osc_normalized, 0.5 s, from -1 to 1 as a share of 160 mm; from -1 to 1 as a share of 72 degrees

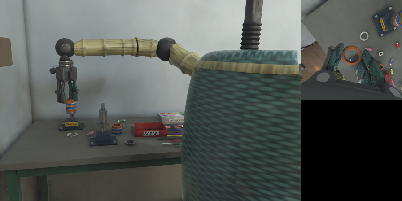R 841 -73 214, 1 0 -100, 0 -100 0, 54. Base. Camera -58 634 433, 52 -83 -20, -85 -53 3

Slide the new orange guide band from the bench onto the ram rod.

[-0.586, -0.400, 0.083, 0.000, 0.000, 0.000, 0.12, 0.000, 0.000, 0.000]
